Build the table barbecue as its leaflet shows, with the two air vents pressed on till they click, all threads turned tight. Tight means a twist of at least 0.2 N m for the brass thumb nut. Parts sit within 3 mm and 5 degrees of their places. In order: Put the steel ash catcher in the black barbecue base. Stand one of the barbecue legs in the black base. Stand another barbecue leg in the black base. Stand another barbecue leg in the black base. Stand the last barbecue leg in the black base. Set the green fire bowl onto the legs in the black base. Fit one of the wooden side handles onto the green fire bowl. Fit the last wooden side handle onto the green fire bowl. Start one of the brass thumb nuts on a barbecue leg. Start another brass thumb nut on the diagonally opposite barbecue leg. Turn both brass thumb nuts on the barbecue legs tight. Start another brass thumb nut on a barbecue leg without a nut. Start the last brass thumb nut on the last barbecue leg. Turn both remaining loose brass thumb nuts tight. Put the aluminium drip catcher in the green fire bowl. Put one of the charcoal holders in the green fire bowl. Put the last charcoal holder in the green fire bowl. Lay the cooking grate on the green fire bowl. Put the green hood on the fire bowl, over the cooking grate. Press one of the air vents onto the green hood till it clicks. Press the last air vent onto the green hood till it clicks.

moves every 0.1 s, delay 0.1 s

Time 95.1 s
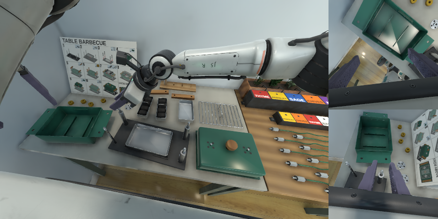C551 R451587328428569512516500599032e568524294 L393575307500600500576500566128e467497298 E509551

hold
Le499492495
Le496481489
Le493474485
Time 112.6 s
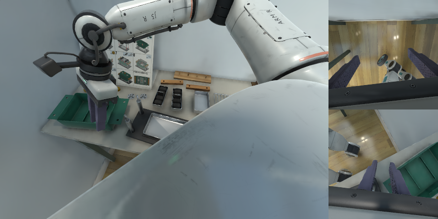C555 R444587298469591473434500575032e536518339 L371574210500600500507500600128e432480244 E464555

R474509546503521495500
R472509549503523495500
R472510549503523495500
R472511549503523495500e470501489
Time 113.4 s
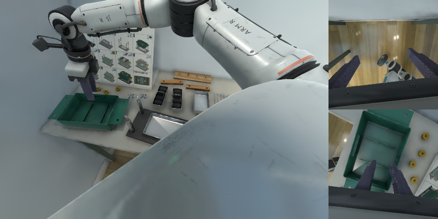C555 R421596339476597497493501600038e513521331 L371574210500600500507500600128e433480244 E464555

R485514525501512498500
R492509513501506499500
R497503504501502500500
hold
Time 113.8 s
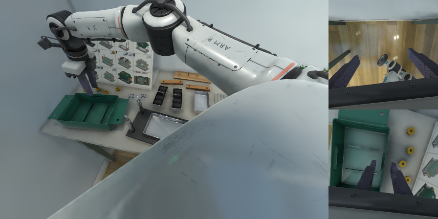C555 R416601348480598501508501600038e501528323 L371574210500600500507500600128e433480244 E464555

hold
R500512500501500500500
R500525500
R499531500
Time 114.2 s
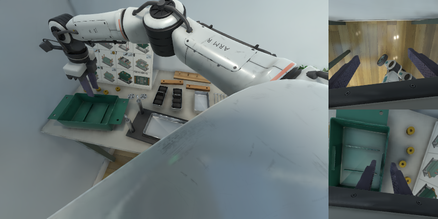C555 R416604348479598502509500600038e501529323 L371574210500600500507500600128e433480244 E464555

R499530500
R500525499
R500518500500500500462
R500510501
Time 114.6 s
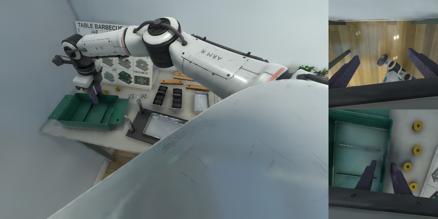C555 R416616348479598502509500600038e500536322 L371574210500600500507500600128e433480244 E464555

R500505500
hold
hold
R500500500
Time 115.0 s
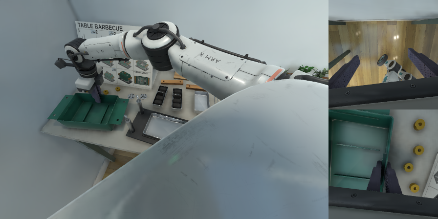C555 R416618348479598502509500600011e499538322 L371574210500600500507500600128e433480244 E464555

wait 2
R500484500
R500466500
R499450499
R500445498
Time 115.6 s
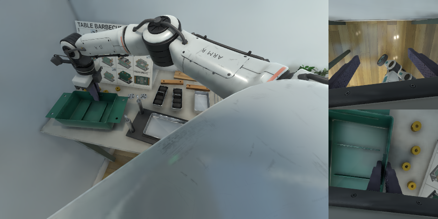C555 R416612348480598504508498600011e500533322 L371574210500600500507500600128e433479243 E464555

R500445498
R503449499
R515458496
R529467492499502501500
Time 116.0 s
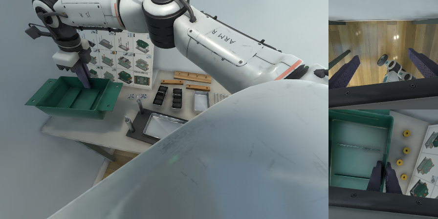C555 R416590348480598503508498600011e502522323 L371574210500600500507500600128e433480244 E464555

R541477490498503501500e547472523
R547484488497503500500
R549489487497503499500
R549491487498504499500
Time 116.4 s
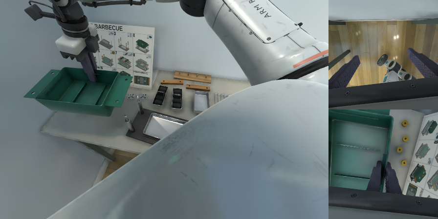C555 R432580344479598505512498599011e521510331 L371574210500600500507500600128e433479243 E464555

R549493487498504500500
R549494487497503500500
R549495487497503499500
R549496487498503499500
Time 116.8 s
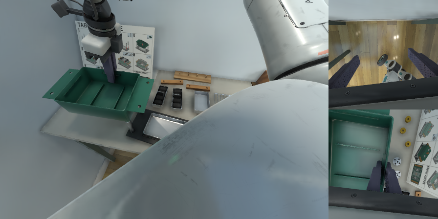C555 R453577339479598506517498598011e542505336 L371574210500600500507500600128e433479244 E464555

R549496487498504500500e547498498
R549497487498504500500e548501496
R549498487497503500500e548505494
R548499488497503500500
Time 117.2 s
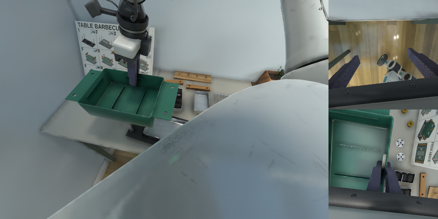C555 R474576334480598507523497597011e563504335 L371574210500600500507500600128e432479244 E464555

R549499488498504500500
R549501487498504500500
R548504487498504500500
R544508488
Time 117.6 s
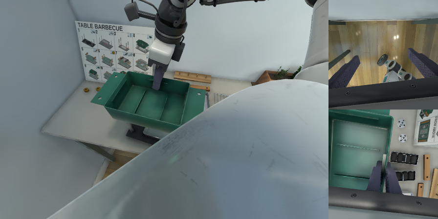C555 R496576329480598508528498596011e584510331 L371574210500600500507500600128e432480244 E464555

R527519493497502499500
R510531497
R501535499e502511502
R500530499498500501500e501507500
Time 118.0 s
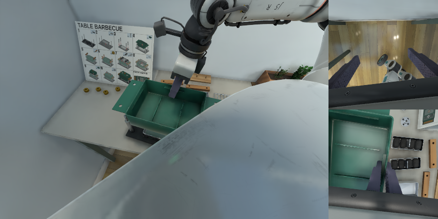C555 R508585326481598508531498595011e595519327 L371574210500600500507500600128e432480244 E464555

R501516498
hold
R500498499
hold
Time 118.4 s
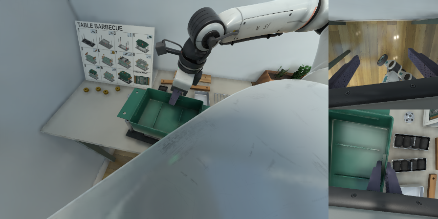C555 R508593326480598508531498595011e596520327 L371574210500600500507500600128e433479244 E464555

R500498499498500501500
R500498499497500501500
R499500499
R498504499
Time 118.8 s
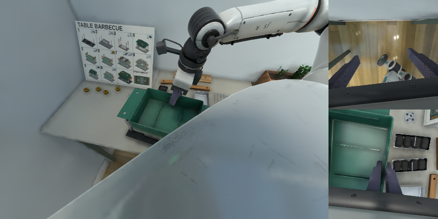C555 R508594326480598507531499595011e596521327 L371574210500600500507500600128e433479244 E464555

R498507498498500500500
R499508498
R500508499
R500508499
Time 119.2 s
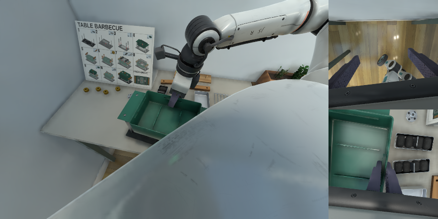C555 R507597326481598507531499595011e595521328 L371574210500600500507500600128e433479244 E464555

R500506499
hold
hold
R500498499498500501500
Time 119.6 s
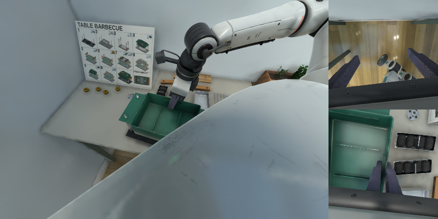C555 R507600326481598507531500595011e594522328 L371574210500600500507500600128e433479243 E464555

R500498499
hold
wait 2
R500502499
R500507499
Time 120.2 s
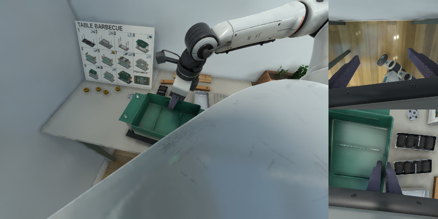C555 R507600326480598507531500595011e595522328 L371574210500600500507500600128e433479244 E464555

R500510499
R500508499
R500505499
hold
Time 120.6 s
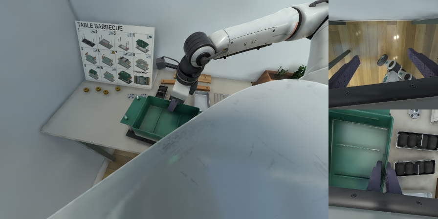C555 R507605326480598507531500595011e594523329 L371574210500600500507500600128e433479243 E464555

hold
hold
R500500499500500500515
hold
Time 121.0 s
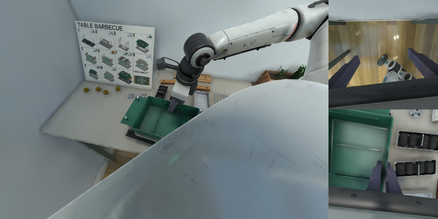C555 R507605326480598506531500595011e594524329 L371574210500600500507500600128e433479244 E464555

hold
hold
hold
R500490500
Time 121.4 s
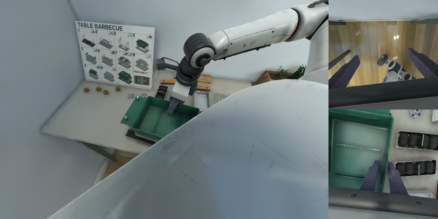C555 R507605326480598506531500595026e594524329 L371574210500600500507500600128e433479244 E464555

R500477500
R500468501
R501466504500499499500
R502475521499497497500
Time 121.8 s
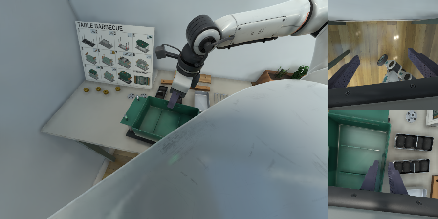C555 R507595326480598506531500595026e595522328 L371574210500600500507500600128e433479244 E464555

R503487541498495496515
R503501552498494495500
R504511554499494495500
R504518553500494495500e480497511
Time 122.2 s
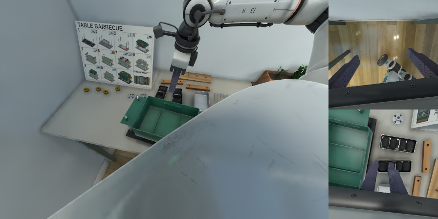C555 R509591344486599502523501597026e593520329 L371574210500600500507500600128e433479244 E464555

R504522553501494495500e477497512
R504525553501494495500
R504527552500494495500
R504528550501494495500
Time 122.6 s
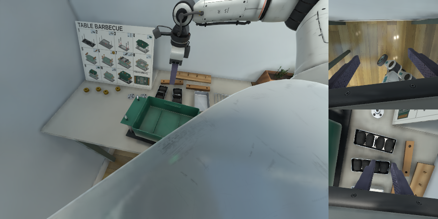C555 R510600367493600500514501599041e583520334 L371574210500600500507500600128e433479244 E464555

R504529548501494495500
R503527539501495496500
R501523528502497498500
R501515516502498499500
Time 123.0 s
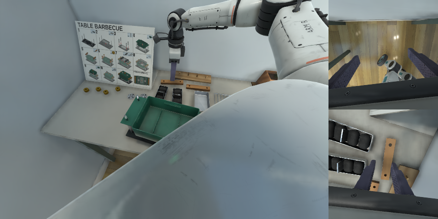C555 R512612385499600499506501600041e570524339 L371574210500600500507500600128e433479244 E464555

hold
R500501501
hold
R500501500
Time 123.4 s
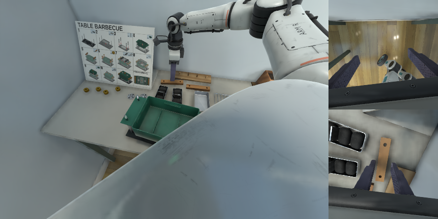C555 R512614388500600500505500600041e567526340 L371574210500600500507500600128e433480244 E464555

R500509499
R499519498
R499522499
R500518500500500500460
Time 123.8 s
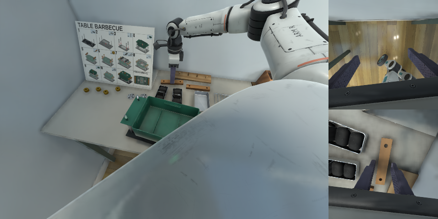C555 R512620387500600500505500600041e566528341 L371574210500600500507500600128e433479244 E464555

R500511500
R500505500
hold
hold
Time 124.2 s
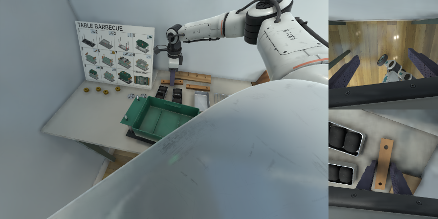C555 R512624387500600501505499600028e565531341 L371574210500600500507500600128e433479244 E464555

hold
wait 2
R498483498500499500500
R496466493500497500500e507482497
R489455482500491500500e507476496
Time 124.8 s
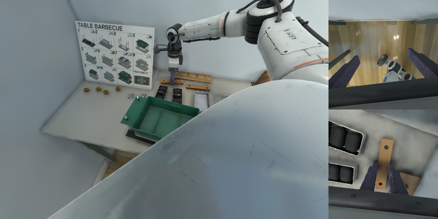C555 R511621387500600501505499600027e566529341 L371574210500600500507500600128e433479243 E464555

R482454471499484500500
R476458463499479499500
R473464457499476499500
R471469453500475500500
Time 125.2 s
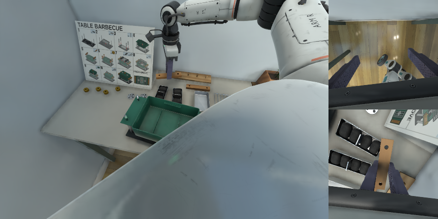C555 R504602376500600501483499599027e569520339 L371574210500600500507500600128e433479244 E464555

R470472452499474500500
R469476451499473500500e483484499
R468479450499472500500e479484499
R468483448499472500500e475486499
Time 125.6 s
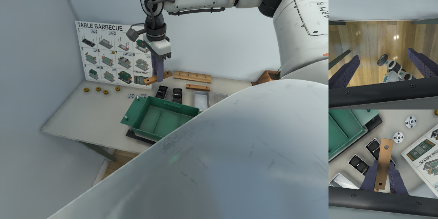C555 R491590355500600501446499584027e564513338 L371574210500600500507500600128e433479244 E464555

R468486448499472500500
R467489448500472500500
R468494449499472500500
R474503459499477500500
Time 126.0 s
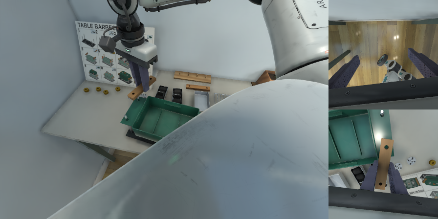C555 R477583332500600501416500554027e551508338 L371574210500600500507500600128e433480244 E464555

R482510472499485500500
R491509486499493501500
hold
R500500500500500501500
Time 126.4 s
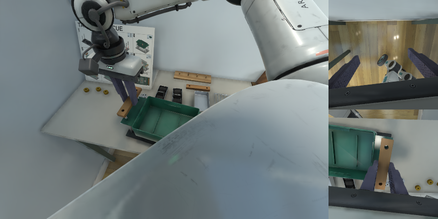C555 R469586319500600500405500531027e541508337 L371574210500600500507500600128e433480244 E464555

hold
R500500500
R500504500500500499500e498498499
R500509501
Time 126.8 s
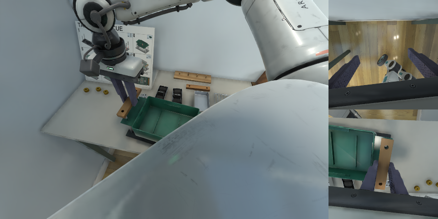C555 R469586319500600500405499531027e541508337 L371574210500600500507500600128e433480244 E464555

R500510501
R500511500
R500511500
R500510500
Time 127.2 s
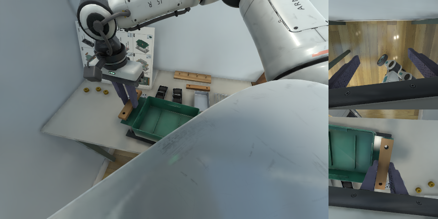C555 R469590319500600500405500531027e540509337 L371574210500600500507500600128e433479244 E464555

hold
R500502499
hold
R500500500
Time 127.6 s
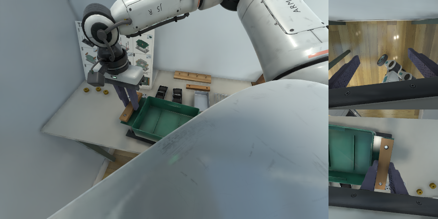C555 R469593319500600500405500531027e540511338 L371574210500600500507500600128e433479244 E464555

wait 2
R500501499501500501500
R500505499
R501508500
R501509500
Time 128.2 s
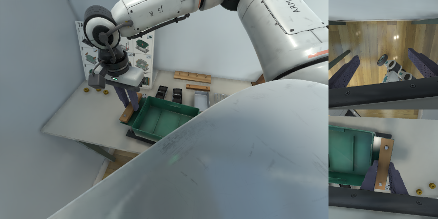C555 R469594318499600501405499531027e540511338 L371574210500600500507500600128e433479244 E464555

R500508500
hold
hold
hold
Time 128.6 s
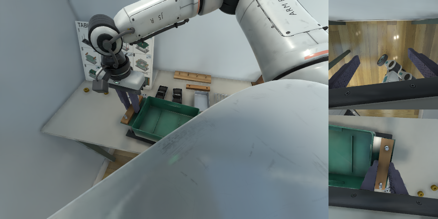C555 R469597318500600501405499531027e540513338 L371574210500600500507500600128e433480244 E464555

hold
R500501500500500499510
R500501500500500500509
hold
hold
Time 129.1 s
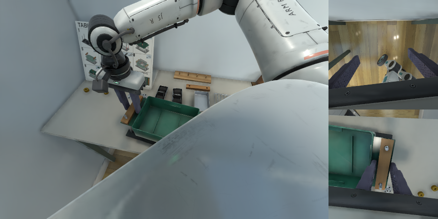C555 R469597318500600501405499531037e539513338 L371574210500600500507500600128e433479244 E464555

R500497501
R501484502
R506471505500503500500
R523470516500512499500e528485498
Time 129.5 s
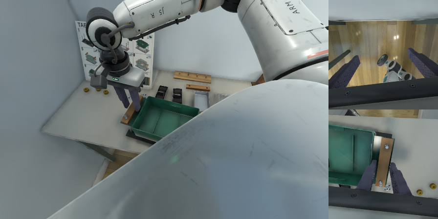C555 R469592319499600501405499531036e540512338 L371574210500600500507500600128e433479244 E464555

R539478527500520499512e545490499
R548491534500524500500e554502500
R551503536500526500500e554509498
R551511536500526499500e551512495
